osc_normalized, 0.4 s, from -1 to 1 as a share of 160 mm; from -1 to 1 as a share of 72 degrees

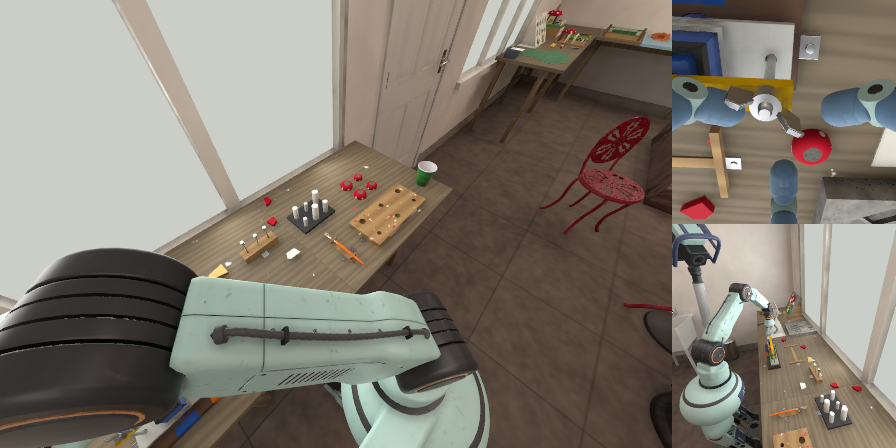R 315 497 115, 0 0 -100, 45 89 1, 48, tips 0 -33 133, 28 16 133, -28 16 132. Base. Camera 27 154 725, 44 -45 -78, -72 -70 0

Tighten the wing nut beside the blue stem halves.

[0.035, -0.021, -0.003, 0.001, 0.003, -0.032, 0.33, 0.000, 0.000, 0.000, 0.000, 0.000, 0.000, 0.000, 0.000, 0.000, -0.002, 0.000, 0.001]
